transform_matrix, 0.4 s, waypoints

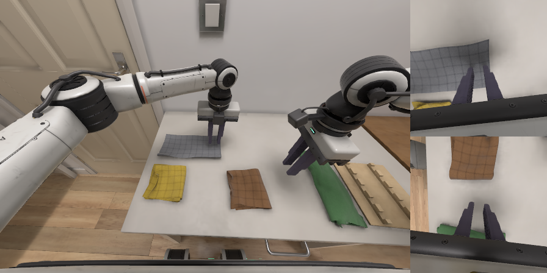R 352 -251 902, 0 0 -100, 100 -3 0, 22. L 502 -36 847, 0 3 -100, -1 -100 -3, 22. Base. Head 0 48. Camera 149 0 1260, 67 0 -74, 0 -100 0
right matrix: 0.029 1.000 0.004 0.352 1.000 -0.029 0.005 -0.251 0.005 0.004 -1.000 0.902; gripper: 0.022
left matrix: 1.000 -0.010 -0.003 0.502 -0.010 -1.000 0.030 -0.036 -0.003 -0.030 -1.000 0.847; gripper: 0.022
base: 0.000 0.000 0.000
head: 0.002 0.839

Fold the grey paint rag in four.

right matrix: 0.030 1.000 0.003 0.349 1.000 -0.030 0.002 -0.253 0.002 0.003 -1.000 0.902
left matrix: 0.999 -0.036 0.007 0.503 -0.036 -0.999 0.030 -0.041 0.006 -0.030 -1.000 0.841
